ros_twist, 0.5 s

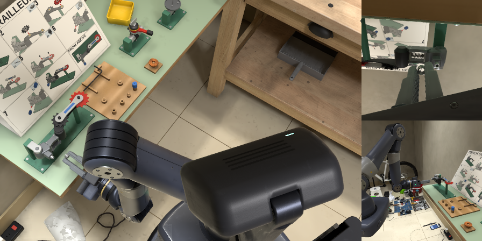R 418 281 68, 93 36 1, -33 88 -35, 12. Base. Camera -107 352 1147, 37 -31 -87, -56 -83 6

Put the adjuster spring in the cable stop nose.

twist: {linear: {x: 0.001, y: 0.002, z: -0.002}, angular: {x: -0.01, y: 0.00, z: 0.02}}
gripper: {position: 0.008}
cmd_vel: {linear: {x: 0.000, y: 0.000}, angular: {z: 0.000}}
